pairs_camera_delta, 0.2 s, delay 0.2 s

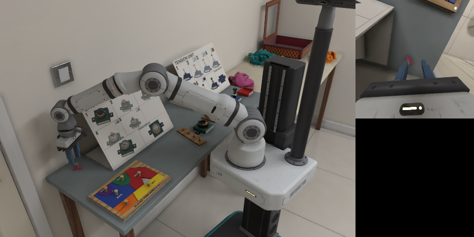R -427 165 1240, 3 86 51, -25 50 -83, 36. Base. Camera 844, -3 -86 -51

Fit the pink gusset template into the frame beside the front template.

position x=-10 y=-1 z=+35 rotation rx=-0.1 ry=-3.1 rz=-1.9 | base forward=+0 left=+0 turn_left=+0.0
